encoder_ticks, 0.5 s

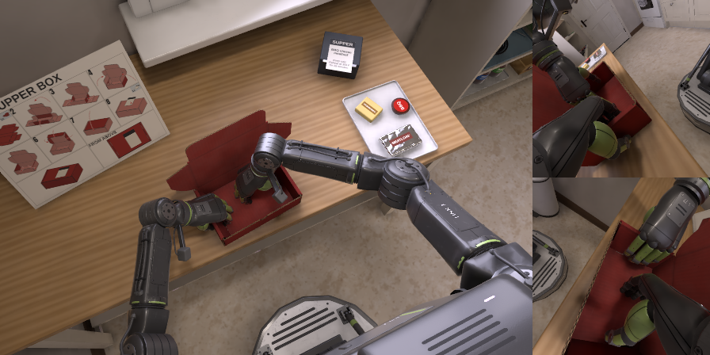R joints 60 6 -74 59 66 -73 -33, 506 0 814, -6 -38 -92, 14 91 -38, 73, tips 15 3 124, 20 92 125, 3 91 125, -12 91 122, -27 93 108. L joints 39 31 -44 73 83 -74 -71, 481 148 805, 0 -3 -100, 1 100 -3, 20, tips 17 -32 123, 21 -68 125, 4 -67 125, -13 -65 122, -28 -65 109. Torso joints 464. Base. Camera 148 166 1885, 34 -17 -92, -42 -91 1
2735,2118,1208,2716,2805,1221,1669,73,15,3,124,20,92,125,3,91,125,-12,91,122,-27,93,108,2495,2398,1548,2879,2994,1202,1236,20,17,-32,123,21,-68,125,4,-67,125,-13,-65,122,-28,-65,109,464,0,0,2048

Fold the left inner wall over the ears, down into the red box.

2731,2103,1192,2690,2793,1218,1670,84,15,4,124,22,112,121,4,91,125,-12,92,122,-27,93,108,2499,2397,1554,2860,3004,1199,1216,0,17,-59,113,21,-45,118,4,-56,121,-12,-60,120,-28,-62,109,463,0,0,2049
